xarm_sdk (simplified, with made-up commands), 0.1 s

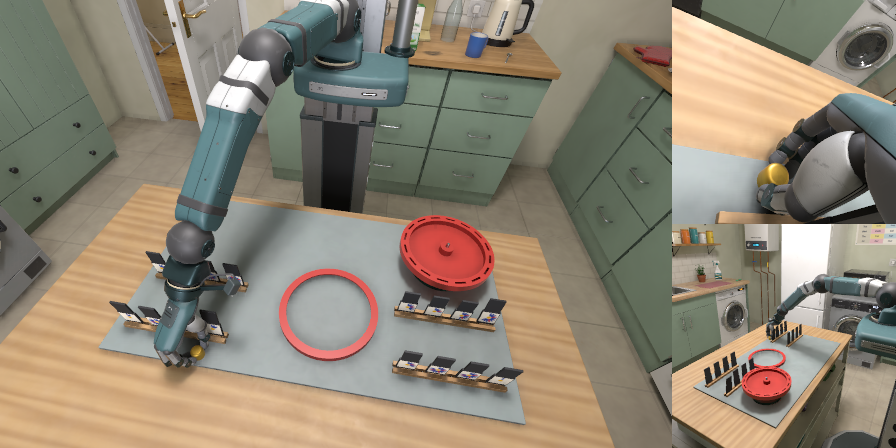R 773 -155 828, -3 17 -99, 89 -44 -10, 18, tips 16 30 124, 21 63 125, 4 61 125. Base. Camera 1002 129 1479, -69 -7 -72, -15 99 5
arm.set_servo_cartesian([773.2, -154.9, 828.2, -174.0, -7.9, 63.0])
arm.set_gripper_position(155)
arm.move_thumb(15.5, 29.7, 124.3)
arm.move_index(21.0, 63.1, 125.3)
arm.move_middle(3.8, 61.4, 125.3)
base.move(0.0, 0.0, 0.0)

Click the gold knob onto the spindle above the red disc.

arm.set_servo_cartesian([773.4, -154.9, 828.3, -174.0, -7.8, 62.9])
arm.set_gripper_position(15)
arm.move_thumb(16.4, 44.3, 119.5)
arm.move_index(20.8, 53.8, 122.5)
arm.move_middle(3.9, 56.8, 123.7)
base.move(0.2, 0.0, 0.0)
